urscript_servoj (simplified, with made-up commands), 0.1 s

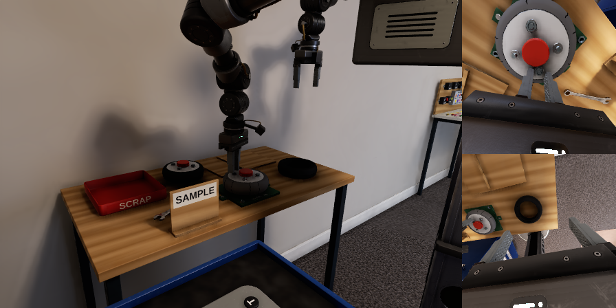R joints 114 43 -121 124 -69 6 -2, 440 -300 1170, 0 0 -100, -19 -98 0, 110. L joints 79 1 -124 77 -54 -3 -3, 498 64 922, 0 0 -100, -15 99 0, 21. Torso joints 946. Base. Camera -58 769 1255, 60 -74 -30, -78 -63 1
right: servoj([1.9817, 0.7585, -2.1049, 2.1660, -1.2058, 0.1123, -0.0337])
right: rq_move(0)
left: servoj([1.3866, 0.0248, -2.1701, 1.3440, -0.9447, -0.0504, -0.0596])
left: rq_move(206)
set_torso([0.946])
set_base([0.000, 0.000, 0.0000])

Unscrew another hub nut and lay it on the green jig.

right: servoj([1.9820, 0.7590, -2.1050, 2.1670, -1.2059, 0.1119, -0.0333])
left: servoj([1.3700, 0.0189, -2.1766, 1.3215, -0.9347, -0.0535, -0.0709])
set_base([0.000, 0.000, 0.0001])
